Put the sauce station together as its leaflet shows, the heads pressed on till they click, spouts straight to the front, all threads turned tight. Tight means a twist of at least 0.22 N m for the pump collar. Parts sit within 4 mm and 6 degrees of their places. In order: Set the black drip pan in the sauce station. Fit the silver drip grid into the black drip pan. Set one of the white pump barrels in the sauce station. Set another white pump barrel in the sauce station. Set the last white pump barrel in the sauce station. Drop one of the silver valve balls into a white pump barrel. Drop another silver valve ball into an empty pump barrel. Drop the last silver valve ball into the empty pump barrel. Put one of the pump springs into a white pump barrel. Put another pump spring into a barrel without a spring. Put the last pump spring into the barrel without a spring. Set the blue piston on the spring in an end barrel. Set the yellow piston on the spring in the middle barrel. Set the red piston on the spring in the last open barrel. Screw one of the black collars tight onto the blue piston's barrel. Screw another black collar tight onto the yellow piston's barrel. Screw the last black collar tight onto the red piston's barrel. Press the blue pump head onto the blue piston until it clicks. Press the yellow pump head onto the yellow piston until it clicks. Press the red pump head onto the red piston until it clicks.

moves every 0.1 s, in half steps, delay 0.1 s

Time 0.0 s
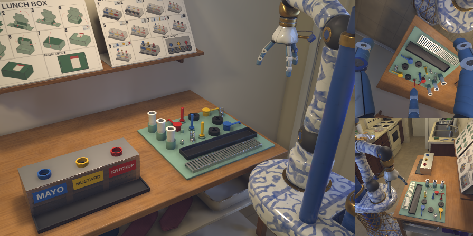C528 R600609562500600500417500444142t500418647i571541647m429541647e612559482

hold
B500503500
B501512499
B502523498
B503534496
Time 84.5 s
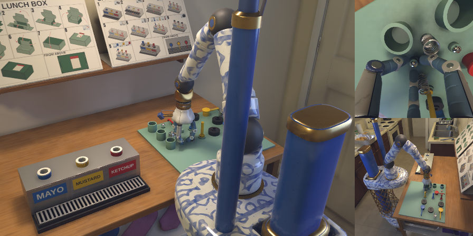C528 R511689557500600500536500593024t500481647i517510647m482510647e538562515

Rt500505500i495497500m505497500
Rt500505500i495497500m505497500
Rt500501500i495497500m505497500
Ri499499499
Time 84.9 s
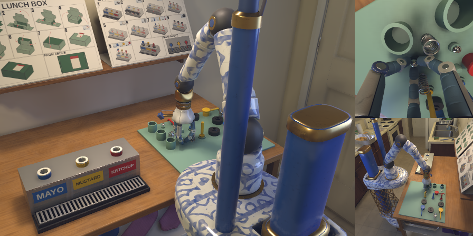C528 R511689557500600500536500593013t500486647i513508648m488507647e538562515

Rt500505498i495497497m505497497
Rt500509496i491495494m509495494
Ri491495495
R500498500
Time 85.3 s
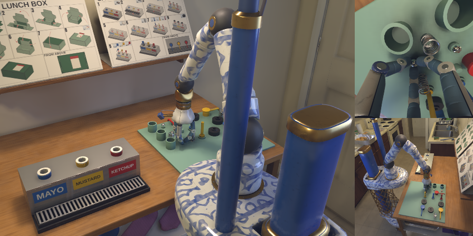C528 R511689557500600500536500593011t500486647i512507647m489506647e538562515

R500488500i492495496m508496496
R500474500
R495450496
R487430487e515470458
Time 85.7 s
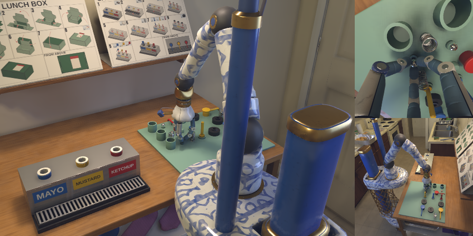C528 R511685557500600500536500593011t500486647i512507647m489506647e539560514

R467418472m508495495
R448420458t500508496i490494494m509494494
R432432445t500509496i489493494m510493494
R424444438
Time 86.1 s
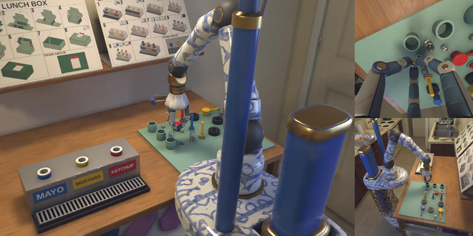C528 R502669550500600501536499593010t500487647i512507646m489506646e540553503

R418456432
R415466432t500510495
R413474431m511494494
R414480430
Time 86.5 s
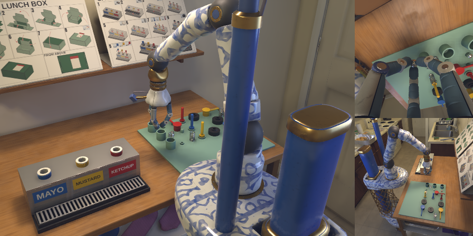C528 R485660536500600501536499593010t500487647i512507646m489506647e536550493

R413486428
R410488428
R410490428498500501500
R412490429e460514505
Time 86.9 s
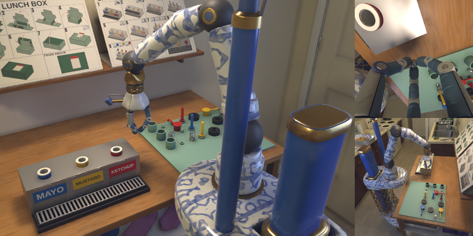C528 R466657521500600501536499593010t500487646i512507647m490506646e529550490

R413490428498500501500
R412490429
R410490428
R410490428
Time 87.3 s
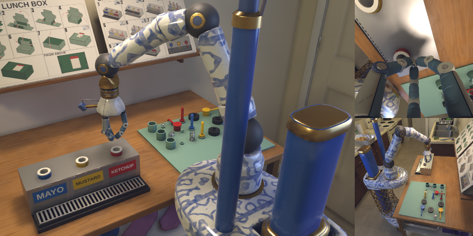C528 R447655506500600500536500593010t500487646i512507647m490506646e519554491

R410490428498500501500
R412490429
R410490428
R413490428
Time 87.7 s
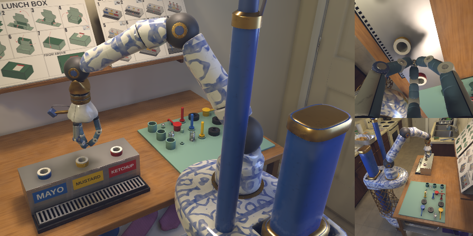C528 R428653491501600500536500593010t500487646i512507647m490506646e505560489

R413490428e432550478
R413492431
R422498437
R435504447
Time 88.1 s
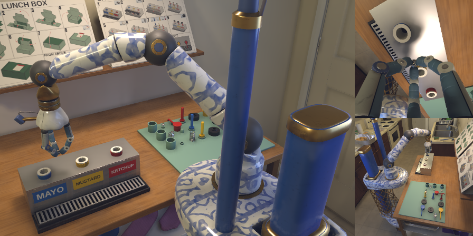C528 R409651476501600500536500593010t500487646i512507647m490506646e490571483

R458512466
R480516485
R494510494i489492494m510493494
hold
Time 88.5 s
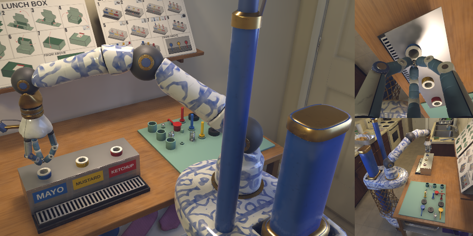C528 R402654469500600500536500593010t500487646i512507647m490506646e482580478

hold
hold
hold
R500506500
R500514500
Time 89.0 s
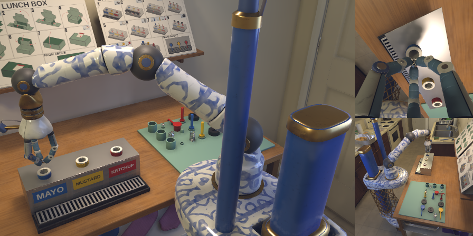C528 R402654469500600500536500593010t500487647i512507647m489506646e482580478

R500524500
R501528502
R500526500
R502518499
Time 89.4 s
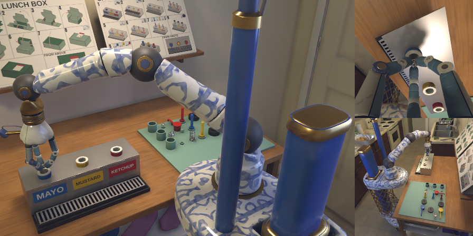C528 R401659469500600500536500593010t500487647i512507647m489506646e481581478

R502510499
hold
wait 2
Rt500505498i495496497m505496497
Rt500501500i499500500m501500500
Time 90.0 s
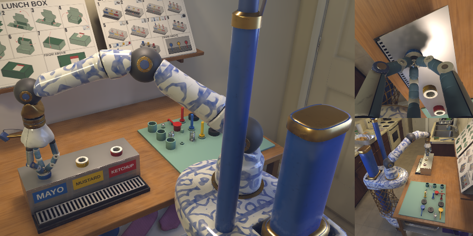C528 R402661469500600500536500593010t500487647i512507647m489506646e481581478

Rt500499500i501500500m499501500
Rt500498500i501501500m499501500
Rt500498499i502501499m498501499
Rt500498499i502501499m498501499
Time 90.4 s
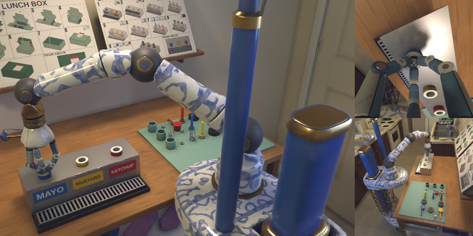C528 R402661469500600500536500593014t500485647i513508647m488507647e481581478

Rt500495500i504502500m495503500
hold
hold
Rm498501500
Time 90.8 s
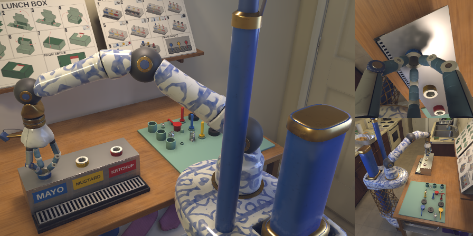C528 R402661469500600500536500593022t500480647i517510647m484509646e481581478

hold
hold
R500494500
R500482500
R502472503
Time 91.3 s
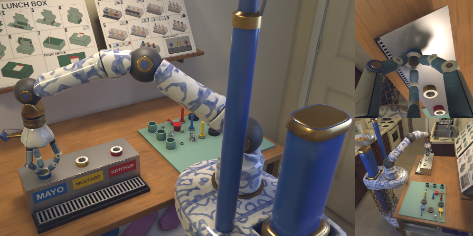C528 R402661469500600500536500593025t500479647i517510647m482510646e481581478

R507462510
R520468525
R534482547
R548498569e542464544
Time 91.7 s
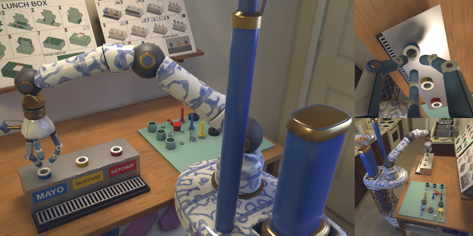C528 R403654472500600500536500593025t500479647i517510647m482510646e484578479

R560506582
R565510589
R566512591
R566512591
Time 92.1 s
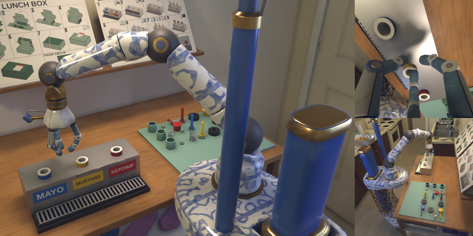C528 R415655488499600500536500593025t500479647i517510647m482510646e494570488

R567512592
R567512592
R567512592
R566512591e543490536
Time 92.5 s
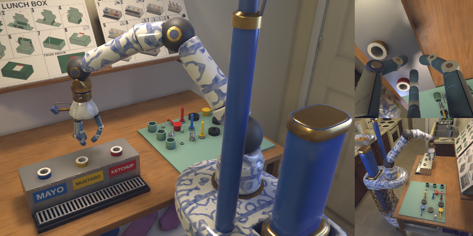C528 R429658507500600500536501593025t500479647i517510647m482510646e504564495

R566512591
R564512592
R564512592
R567512592
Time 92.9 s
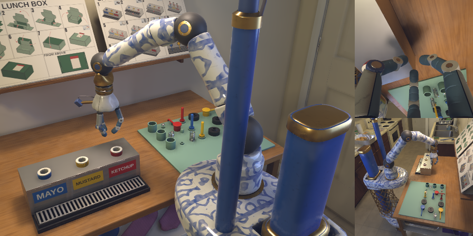C528 R443660527500600499536501593025t500479647i517510647m482510646e513563503

R567512592
R567512592
R564512592
R564512592e533514538
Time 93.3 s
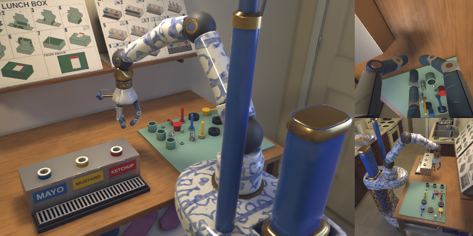C528 R458663546500600499536501593025t500479647i517510647m482510646e520563509

R566514591e532518541
R566512591e531520539
R566512591
R565514594
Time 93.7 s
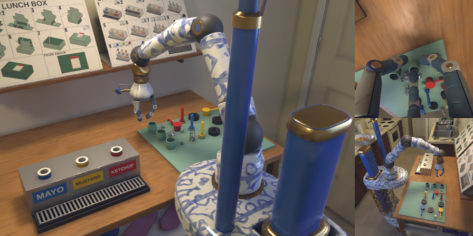C528 R471666565500600499536501593025t500479647i517510647m482510646e526567518

R564520592
R559526581
R550534567
R534536547503500501500
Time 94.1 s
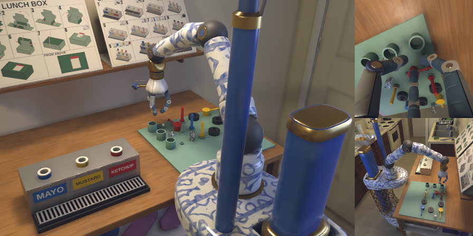C528 R485670584500600499536501593025t500479647i517510647m482510646e531574526

R516532523
R504522507
hold
hold
